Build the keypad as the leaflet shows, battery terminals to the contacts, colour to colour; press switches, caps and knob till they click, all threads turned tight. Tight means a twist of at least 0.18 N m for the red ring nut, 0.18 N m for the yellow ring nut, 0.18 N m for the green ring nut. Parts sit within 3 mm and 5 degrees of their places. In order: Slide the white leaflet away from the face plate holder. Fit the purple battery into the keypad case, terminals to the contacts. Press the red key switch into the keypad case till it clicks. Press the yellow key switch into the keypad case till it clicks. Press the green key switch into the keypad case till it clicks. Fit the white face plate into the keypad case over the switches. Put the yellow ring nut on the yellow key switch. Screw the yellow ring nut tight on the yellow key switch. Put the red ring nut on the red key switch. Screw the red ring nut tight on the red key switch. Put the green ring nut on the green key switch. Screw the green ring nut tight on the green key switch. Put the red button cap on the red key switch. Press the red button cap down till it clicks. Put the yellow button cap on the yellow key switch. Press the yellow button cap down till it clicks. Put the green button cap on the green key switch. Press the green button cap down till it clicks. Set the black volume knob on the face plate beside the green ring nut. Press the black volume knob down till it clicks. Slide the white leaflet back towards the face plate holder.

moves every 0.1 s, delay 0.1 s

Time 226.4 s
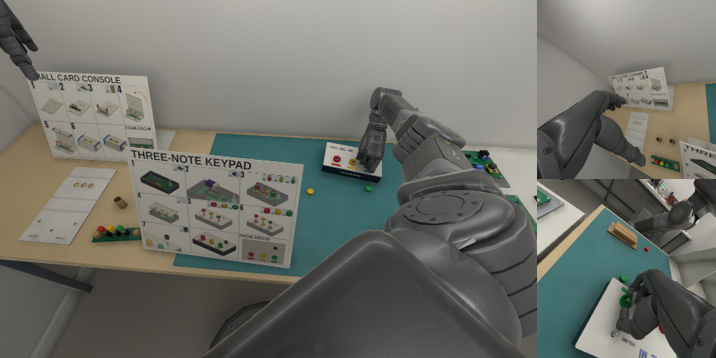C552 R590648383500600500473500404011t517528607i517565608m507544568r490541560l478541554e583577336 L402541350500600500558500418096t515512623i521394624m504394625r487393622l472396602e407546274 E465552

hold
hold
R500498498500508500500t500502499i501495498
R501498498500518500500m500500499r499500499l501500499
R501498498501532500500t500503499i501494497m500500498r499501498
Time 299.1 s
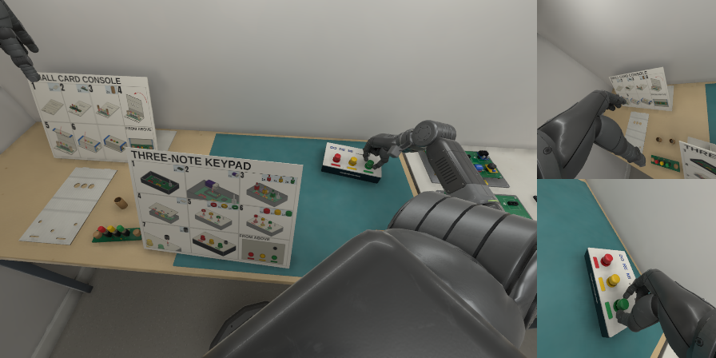C552 R591641383500600500452500588015t515526624i515567626m507545565r490541557l478541552e608597286 L402541350500600500558500418096t515512623i521394624m504394625r487393622l472396602e407546274 E465552

R499488499500500499500m500500505r500499506l500499503
R499485500m500501504l500500502
R499486500m500500502r500500504l501500502
Rm500500502r500500502
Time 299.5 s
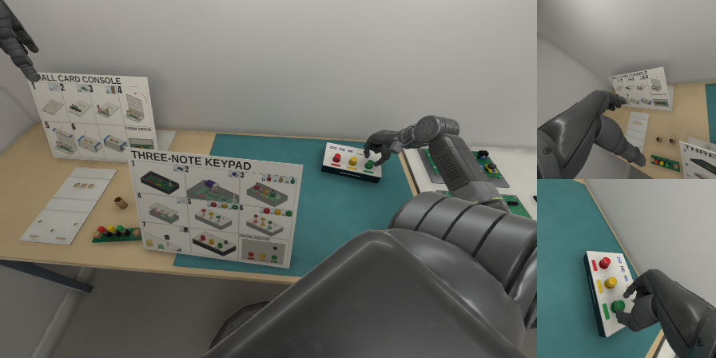C552 R590638383500600500452500588015t515526624i515568626m507544570r490540563l478539556e609596286 L402541350500600500558500418096t515512623i521394624m504394625r487393622l472396602e407546274 E465552

R499496499m499500502r500500502l500500502
Rm499500502l500500502
Rm500500502
R500499499t500502501i500496500m500499502
R500500499t500504501i500495500l500500501
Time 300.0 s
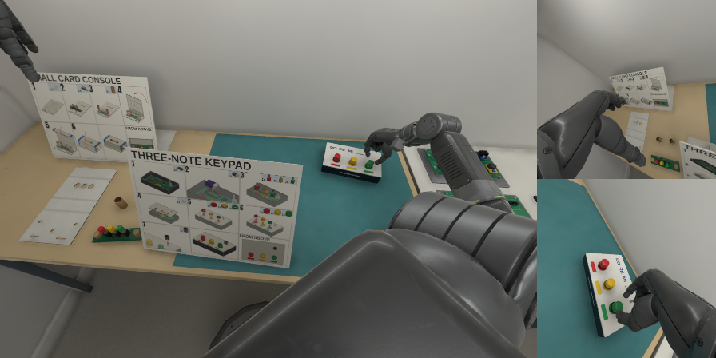C552 R590636383500600500452500588015t515526624i515568626m506544573r490540566l479539559e609595287 L402541350500600500558500418096t515512623i521394624m504394625r487393622l472396602e407546274 E465552

R500501500t500504500i500494500
R500501500t499506500i500494500
R500500499t499506500i500494500
R499500499t500505500i501494500
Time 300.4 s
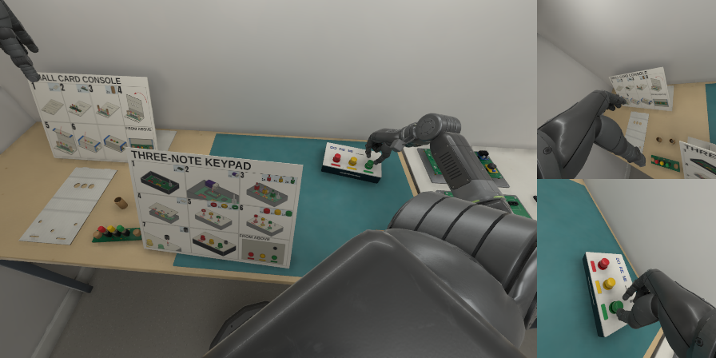C552 R591636383500600500452500588009t515530625i516563626m506543574r490540566l478539559e609595287 L402541350500600500558500418096t515512623i521394624m504394625r487393622l472396602e407546274 E465552

R499501499t500506500i501494500
R499502499t500506500i501494500
R500503499t500506500i500494500
R500503499t500506499
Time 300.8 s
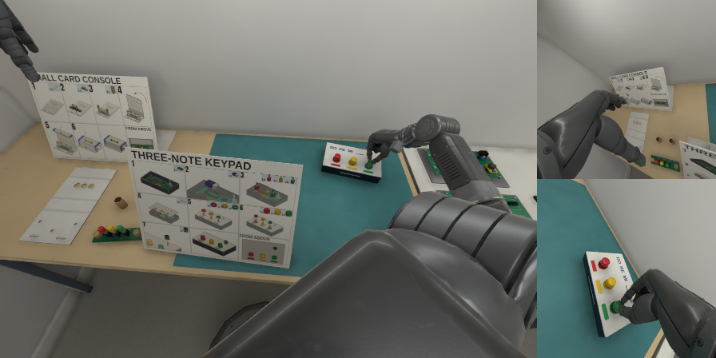C552 R591637383500600500452500588000t515538625i516555626m506543574r490540566l478539560e609596287 L402541350500600500558500418096t515512623i521394624m504394625r487393622l472396602e407546274 E465552

R500505499t501509497i501491497m500500499r500500499l501500499
R500507499m500500498r500500498
R500510499m500500497l500500498
R500512499499500500500r500500498
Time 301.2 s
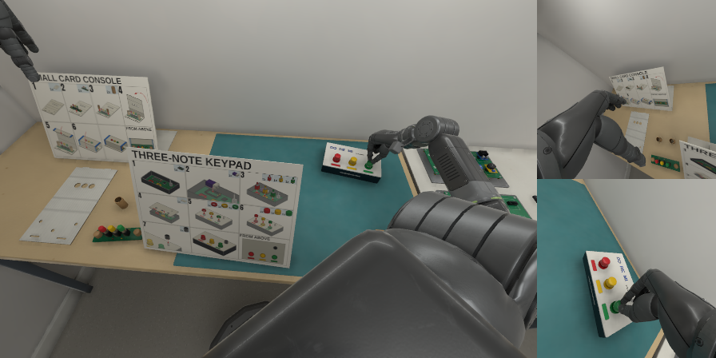C552 R591638384500600501452499588000t515538625i516552626m506543574r490540566l479539559e609596287 L402541351500600500558500418096t515512623i521394624m504394625r487393622l472396602e407547275 E465552

R500514499
R500517498
R500519498
R500501502500500500500
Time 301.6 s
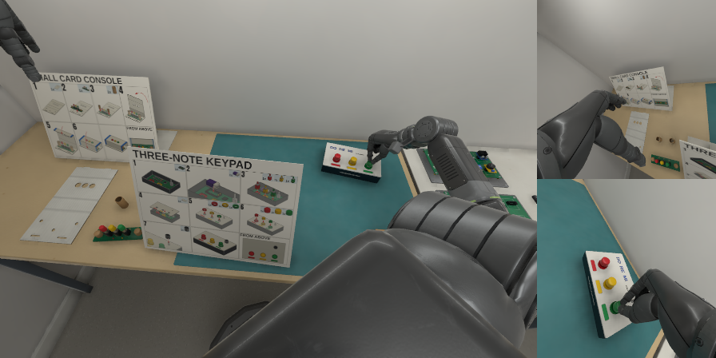C552 R591638385500600501452499588000t515537625i517551625m506543571r490540563l478539557e609596288 L402541351500600500558500418096t515512623i521394624m504394625r487393622l472396602e408547275 E465552

hold
hold
Rm500500499r500501499l501501499
hold
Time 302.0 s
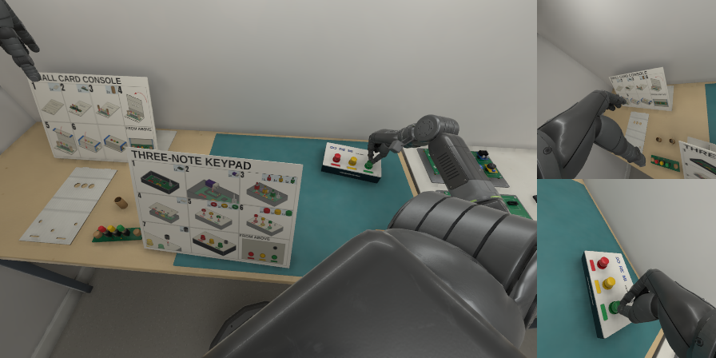C552 R591638385500600501452499588000t516537625i517548625m506543571r490540563l478539557e608596288 L402541351499600500558500418096t515512623i521394624m504394625r487393622l472396602e407546275 E465552

hold
R493496498500497500500
R486491495500494500500t500506498i500500499m500500501l500500501
R471490489500489500500t500493500i499513502m500500502r500500502
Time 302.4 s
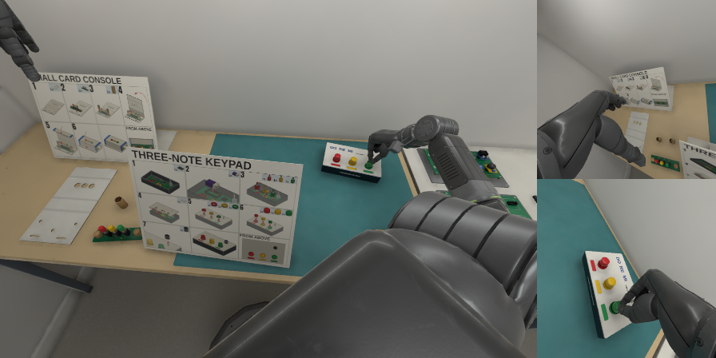C552 R590638384500600501451500587000t515538625i517549625m506543570r490541563l479540557e609596288 L402541351500600500558500418096t515512623i521394624m504394625r487393622l472396602e407546275 E465552

R459494483500485500500t500481500i498523501m500500503r500499503l500499502
R453497480500483500500t500479500i498524500l500499502
R453499480500483500500i499516499m500500502
R453500480500483500500l500500501
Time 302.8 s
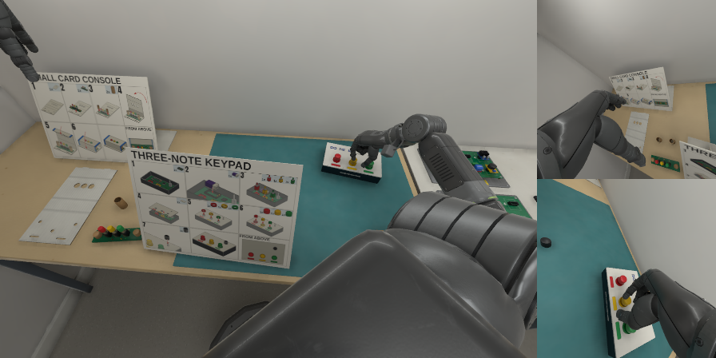C552 R575635378500600501435500576018t515524625i515569626m506543573r490540565l479539559e609596286 L402541350500600500558500418096t515512623i521394624m504394625r487393622l472396602e407546274 E465552

R452501480500483500500
R453501480500483500500
R453501480500483500500
R452500480500483501500
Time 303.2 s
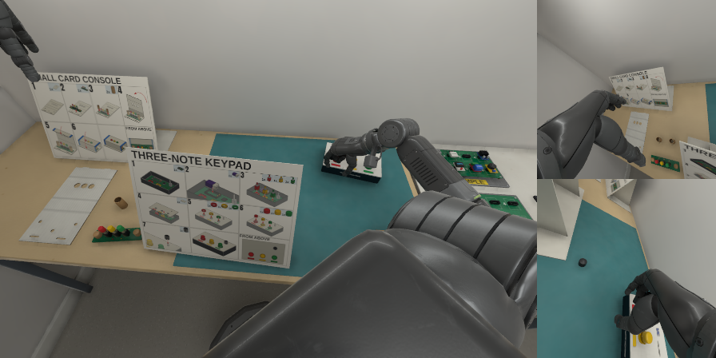C552 R555636370501600501418500557028t515517624i515576625m506543574r490540566l479539559e608597288 L402541351500600500558500418096t515512623i521394624m504394625r487393622l472396602e407546274 E465552

R453501480500483501500
R454504481500483500500
R456509481500483500500
R466515486500486500500
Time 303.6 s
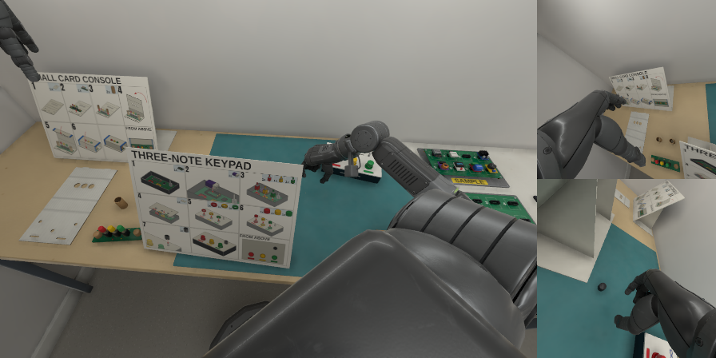C552 R538637363501600501407500538028t515517624i515576625m506543574r490540566l479539559e605597295 L402541351500600500558500418096t515512623i521394624m504394625r487393622l472396602e407546274 E465552

R477519490500489501500
R488517494500492501500
R495513496500495501500
R499506499500498500500
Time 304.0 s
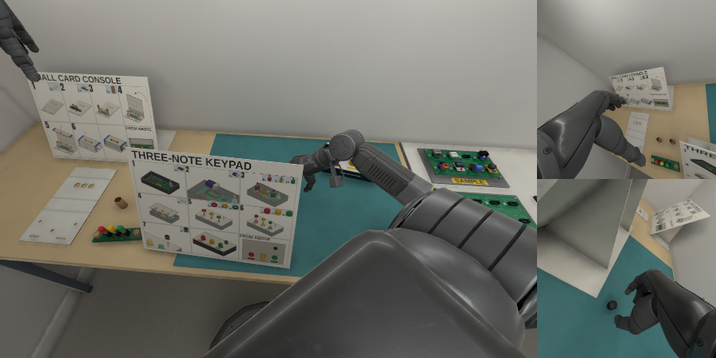C552 R525645358501600501402500518028t515517624i515576625m506543574r490540566l479539559e601600299 L402541351500600500558500418096t515512623i521394624m504394625r487393622l472396602e408546274 E465552

hold
R500499499
hold
R499500498t500504500i500497500
R500504496t500506500i500495500
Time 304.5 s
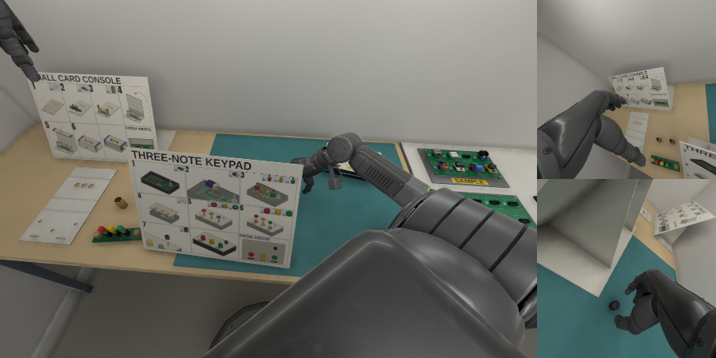C552 R525647358501600501401500516028t515517624i515576625m506543574r490540566l479539559e600600299 L402541351500600500558500418096t515512623i521394624m504394625r487393622l472396602e407546274 E465552

R500510494
R500512495t500505500i500495500
R500512497t500504500i500495500
R500509499t500504500i500495500
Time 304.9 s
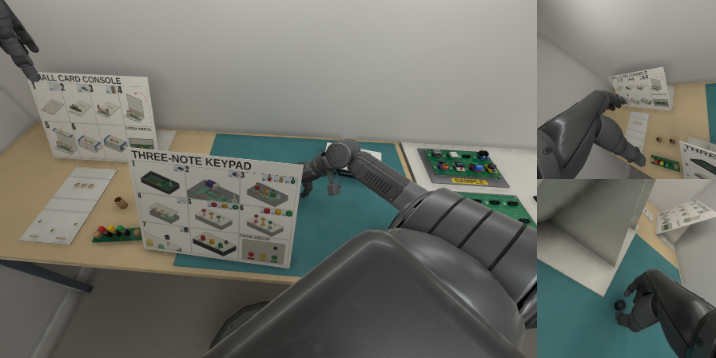C552 R525651356500600501401500516018t515524624i515571625m506543574r490540566l479539559e600602297 L402541351500600500558500418096t515512623i521394624m504394625r487393622l472396602e407546274 E465552

R499505499t500504500i500495500
R499501499t500504500i500495500
Rt500504500i500495500
R500499499t500504500i500495500
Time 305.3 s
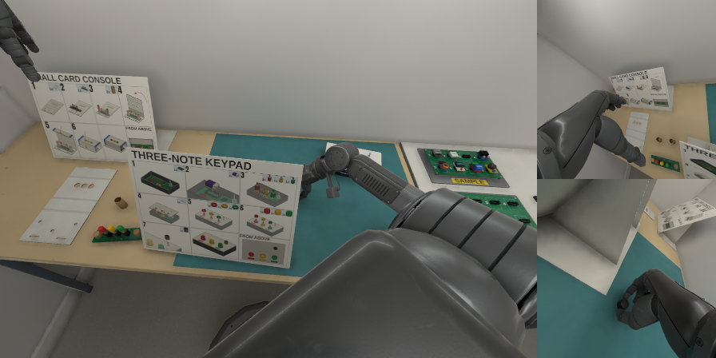C552 R525654356500600501401500516011t515529624i515565625m506543574r490540566l479539559e599603297 L402541351500600500558500418096t515512623i521394624m504394625r487393622l472396602e407546274 E465552

Rt500504500i500495500
Rt500501500i500498500
Rt500505498i501495498m500500499
Rt501510497i502490497m500500497r500500498l500500498
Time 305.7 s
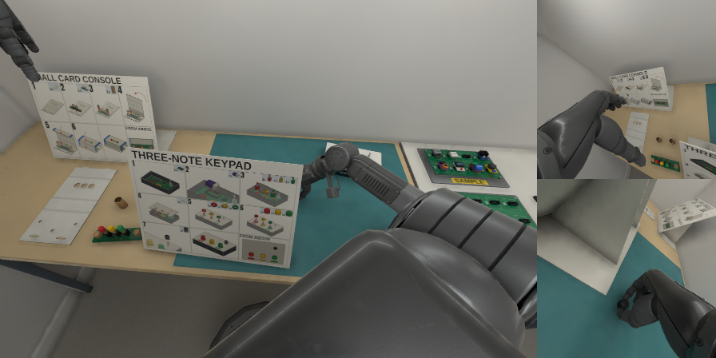C552 R525654356500600501401500516007t515530625i515562626m506543574r490540566l479539559e599603297 L402541351500600500558500418096t515512623i521394624m504394625r487393622l472396602e407546274 E465552

Rt501513496i502488496r500500497l501500497
R500498499m500500497
R500492499t501513496i501488496m500500497r500500497l501501497
R503486500m500500497r500500497
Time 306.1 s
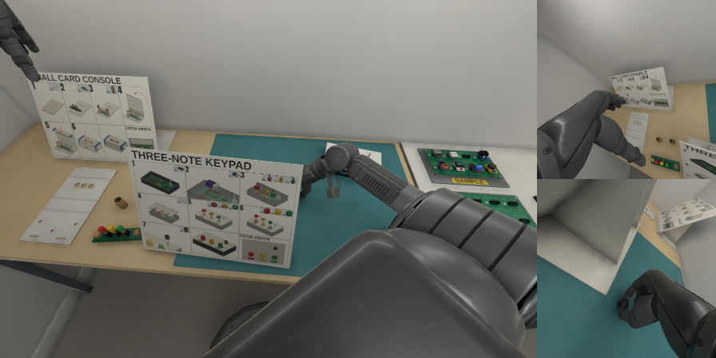C552 R525653356500600501401500516005t515532624i516561625m506543571r490540563l479539557e599603297 L402541351500600500558500418096t515512623i521394624m504394625r487393622l472396602e407546274 E465552

R512482506m500500497l500500498
R524481513i502488496m500500497r500500497l500500498
R535483519
R542485523m500500497r500501497l500501498
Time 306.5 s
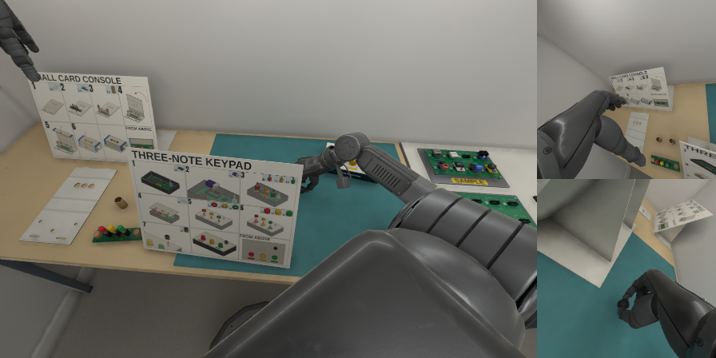C552 R532646360500600501401500516005t515532624i515561625m506544567r491540559l479540554e603599298 L402541351500600500558500418096t515512623i521394624m504394625r487393622l472396602e408546274 E465552

R545486525
R546485525m500500497l500501498
R546485525m500501498r499501499
R545486525
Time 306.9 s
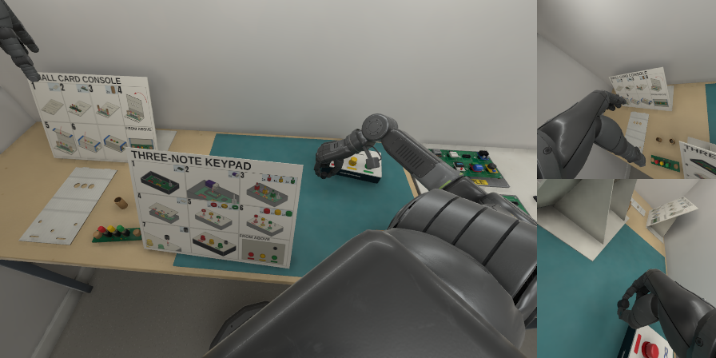C552 R551641371500600501401500516005t515532624i516561625m506544564r491541557l479541552e607592299 L402541351500600500558500418096t515512623i521394624m504394625r487393622l472396602e407546274 E465552

R544486525
R545486525t502512497r500502499l500501500
R546486525
R546486526
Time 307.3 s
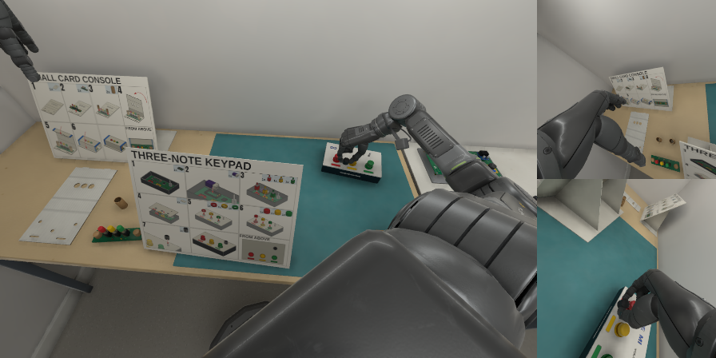C552 R570635382500600501401500516006t515532624i516561625m506545563r490542556l478542551e608587304 L402541350500600500558500418096t515512623i521394624m504394625r487393622l472396602e407546274 E465552

R545488525
R544492525
R536502519
R526511513
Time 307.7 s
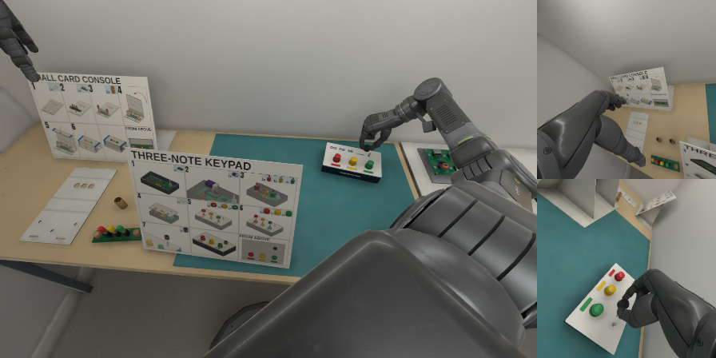C552 R589632393500600501401499516006t516532624i516561625m506545563r490543556l478542551e605580315 L402541350500600500558500418096t515512623i521394624m504394625r487393622l472396602e407547274 E465552

R514514506
R505512502
R501507499
hold
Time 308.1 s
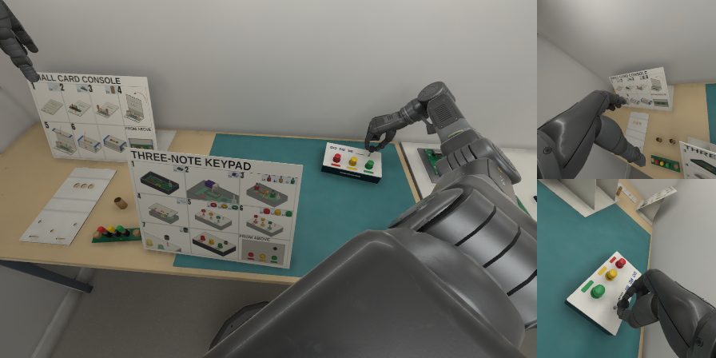C552 R594638396500600501401500516006t516532624i516561625m506545563r490543556l478542551e600579321 L402541350500600500558500418096t515512623i521394624m504394625r487393622l472396602e407547274 E465552

R499498498500500500500 L500499498
R499498498
hold
hold
hold
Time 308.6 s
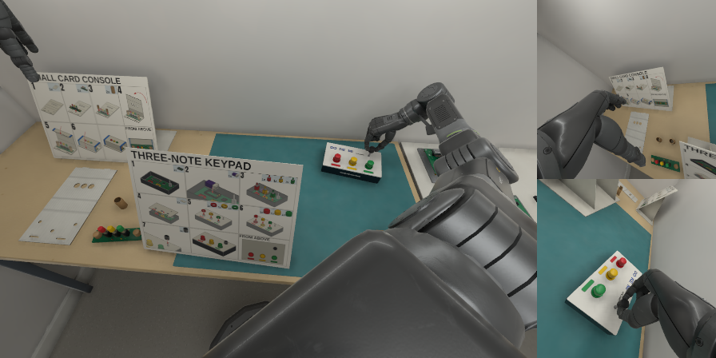C552 R594638396500600501401500516006t516532624i516561625m506545563r490543556l478542551e600579322 L402541350500600500558500418096t515512623i521394624m504394625r487393622l472396602e407547274 E465552

hold
R500498497
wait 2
R499498498
hold
R499499498
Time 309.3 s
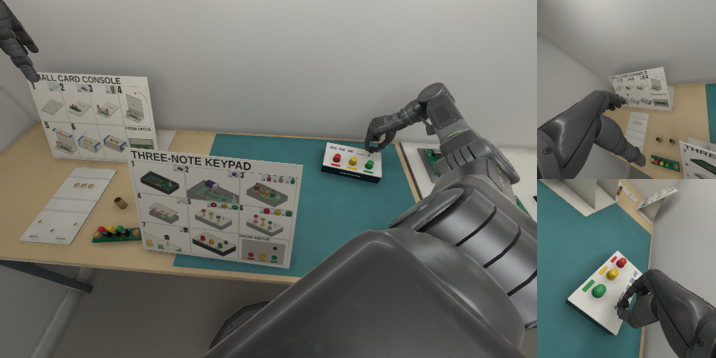C552 R594638396500600501401500516006t516532624i516561625m506545563r490543556l478542551e600579322 L402541350500600500558500418096t515512623i521394624m504394625r487393622l472396602e407547274 E465552

R499502498
R499504498
R499504499
R499503499
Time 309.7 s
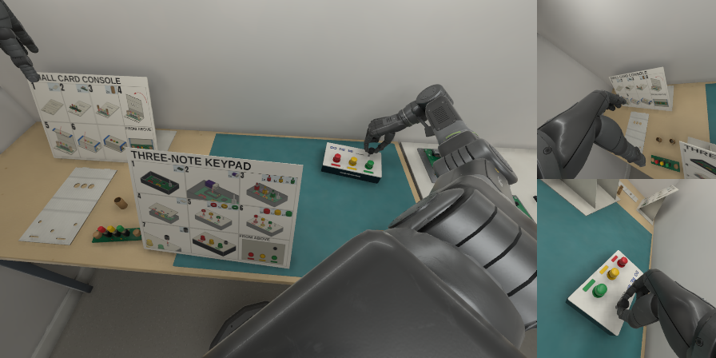C552 R594639396500600501401500516006t516532624i516561625m506545563r490543556l478542551e600580322 L402541350500600500558500418096t515512623i521394624m504394625r487393622l472396602e407547274 E465552

R500502498
R500502498
R499503498
R499503498
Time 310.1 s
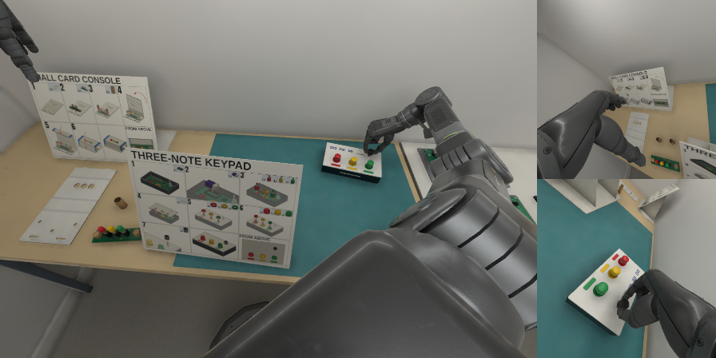C552 R594641396500600501401500516006t516532624i516561625m506545563r490543556l478542551e599580322 L402541350500600500558500418096t515512623i521394624m504394625r487393622l472396602e407547274 E465552

R499503498
R499502498
hold
hold
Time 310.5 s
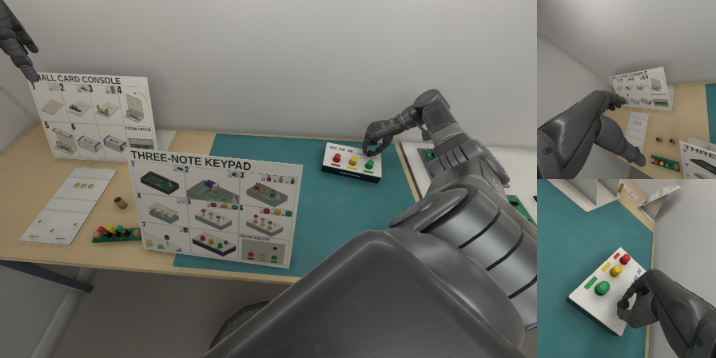C552 R594643396500600501401500516006t516532624i516560625m506545563r490543556l478542551e598581323 L402541350500600500558500418096t515512623i521394624m504394625r487393622l472396602e407547274 E465552

Rt500510497i501491497
Rt500503499i500497499
Rt500499500i500501500
Rt500499500i500501500
Rt500499500i500502500
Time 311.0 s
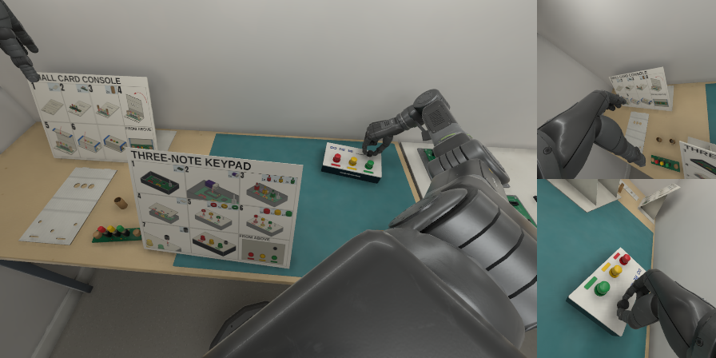C552 R594643396500600501401500516009t515529624i515562625m506545563r490543556l478542551e598581323 L402541350500600500558500418096t515512623i521394624m504394625r487393622l472396602e407547274 E465552

Rt501498500i500503500
Rt501498500
hold
R500497498t500499500i500501500m500500502r500498504l501498502
R500492498t499500500m500499507r500499504l500499503
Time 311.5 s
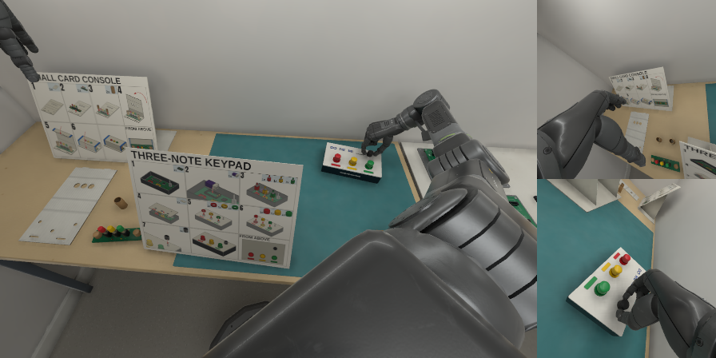C552 R594643396500600501401500516012t516527625i516565625m506545563r490543556l478542551e598581323 L402541350500600500558500418096t515512623i521394624m504394625r487393622l472396602e407547274 E465552

R500487498i499501500m500500505r500498507l501498505
R499484498m500500503l500499504
R499485498m500500502r500499505
R499490498r500500502l500500502
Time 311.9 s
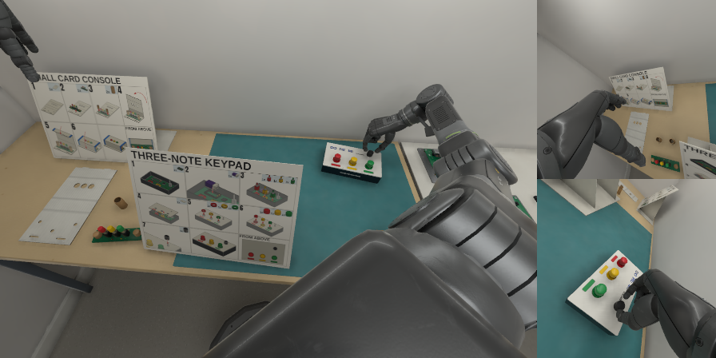C552 R594638396500600501401500516013t515527625i515566625m506544569r490540563l478540556e600580322 L402541350500600500558500418096t515512623i521394624m504394625r487393622l472396602e407547274 E465552

Rm500500502r500500502
Rm500500502l500500502
Rm500500502
Rt500503500i500498500m500500504l501499501
R500499499t500506500i501496500
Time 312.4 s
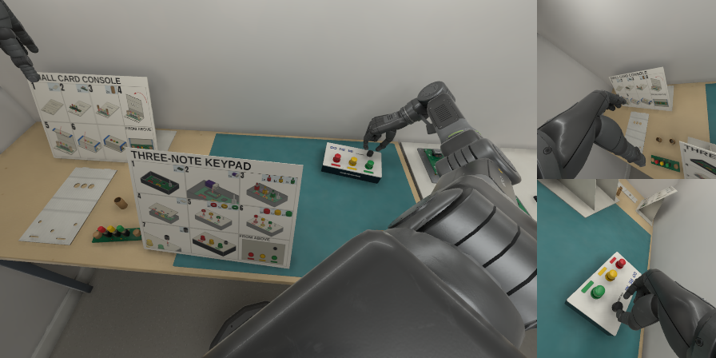C552 R594637396500600501401500516013t515527625i515566625m507543571r490540566l478540559e600579321 L402541350500600500558500418096t515512623i521394624m504394625r487393622l472396602e407547274 E465552

Ri501495500
R499500499t500505500i501495500
Rt500505500i500496500
R500500498t500505500i500496500
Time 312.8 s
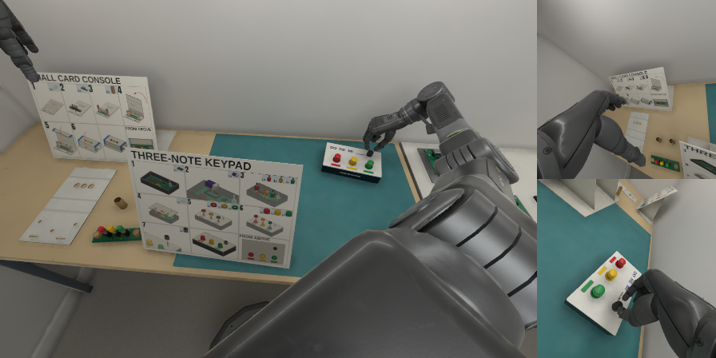C552 R594637396500600501401500516004t515533625i516561625m507544574r490540566l479539559e600579322 L402541350500600500558500418096t515512623i521394624m504394625r487393622l472396602e407547274 E465552

R500500498t500505500i500496500
Rt500505500i501495500
R499500498t500505500i501495500
R500501498t500504500i501495500
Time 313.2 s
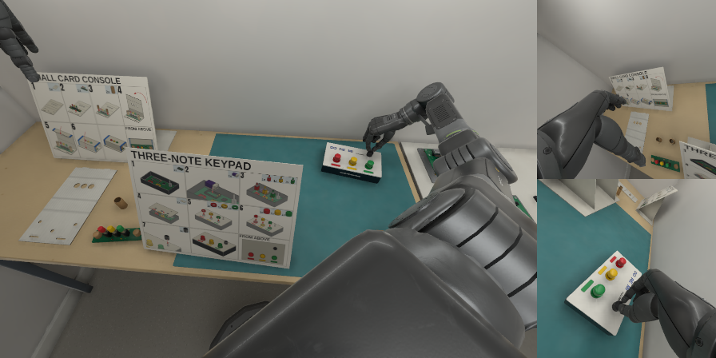C552 R594638396500600501401500516000t515539625i516556626m507544574r490540566l479539559e599579322 L402541350500600500558500418096t515512623i521394624m504394625r487393622l472396602e407547274 E465552

R500502498t500504499i500497499
R499503498t501515494i502486494m500500498r500500498l500501499
R499505498t501517493i502484493m500500497r500500497l500500497
R499507498t503529487i505474487m500500497
